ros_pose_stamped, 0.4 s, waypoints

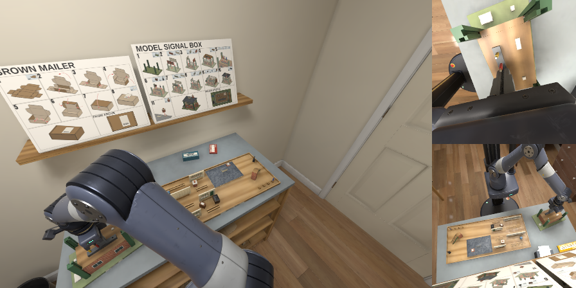R 439 352 107, 0 -1 -100, 98 19 0, 4. Base. Camera 16 112 755, 68 -39 -62, -50 -87 0
pose: {position: {x: 0.4386, y: 0.3523, z: 0.1073}, orientation: {x: 0.637, y: 0.771, z: -0.005, w: 0.003}}
gripper: {position: 0.0036}
base: {forward: 0.0000, left: 0.0000, turn_left: 0.000}

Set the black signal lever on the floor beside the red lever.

pose: {position: {x: 0.4386, y: 0.3523, z: 0.1065}, orientation: {x: 0.637, y: 0.771, z: -0.005, w: 0.003}}
gripper: {position: 0.0154}
